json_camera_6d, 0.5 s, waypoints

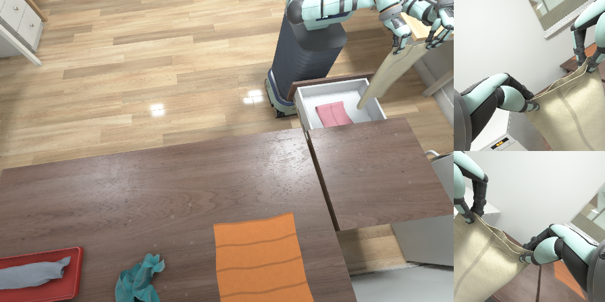R 624 -370 781, 34 61 72, 16 71 -68, 0, tips 12 31 106, 22 39 104, 4 42 106. L 745 -392 786, -16 71 69, -16 -71 69, 0, tips 12 -32 106, 16 -45 106, 3 -42 107. Base. Camera 1756, -4 -39 -92
{"right": {"position": [0.624, -0.370, 0.781], "rotation": [0.925, -0.351, -0.145, 0.163, 0.712, -0.683], "gripper": 0.000, "thumb": [0.012, 0.031, 0.106], "index": [0.022, 0.039, 0.104], "middle": [0.004, 0.042, 0.106]}, "left": {"position": [0.745, -0.392, 0.786], "rotation": [-0.975, -0.003, -0.224, -0.156, -0.709, 0.688], "gripper": 0.000, "thumb": [0.012, -0.032, 0.106], "index": [0.016, -0.045, 0.106], "middle": [0.003, -0.042, 0.107]}, "base": [0.000, 0.000, 0.000]}

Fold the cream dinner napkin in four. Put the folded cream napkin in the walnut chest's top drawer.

{"right": {"position": [0.615, -0.361, 0.782], "rotation": [0.921, -0.356, -0.157, 0.158, 0.711, -0.685], "gripper": 0.000, "thumb": [0.014, 0.051, 0.098], "index": [0.017, 0.030, 0.100], "middle": [0.004, 0.035, 0.103]}, "left": {"position": [0.736, -0.383, 0.786], "rotation": [-0.976, 0.001, -0.217, -0.153, -0.714, 0.684], "gripper": 0.000, "thumb": [0.014, -0.051, 0.099], "index": [0.016, -0.034, 0.102], "middle": [0.004, -0.034, 0.103]}, "base": [0.033, -0.037, -0.050]}
